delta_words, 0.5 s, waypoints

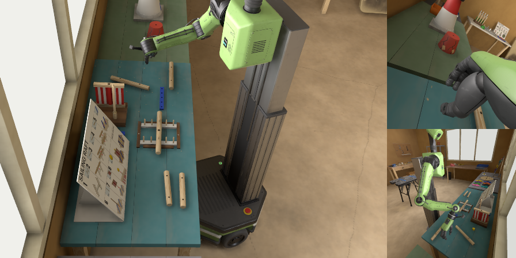R -122 1396 1829, -8 98 16, 19 -15 97, 34, tips 15 22 124, 24 71 126, 6 71 125, -10 40 66. Base. Camera 1482, 6 72 69, 100 -8 0

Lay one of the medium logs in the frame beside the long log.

R left 87 down 19 near 118 tipnear 16 cw 7 tipright 2 open 1t500500500i500500500m500499500r500500500 B500500500
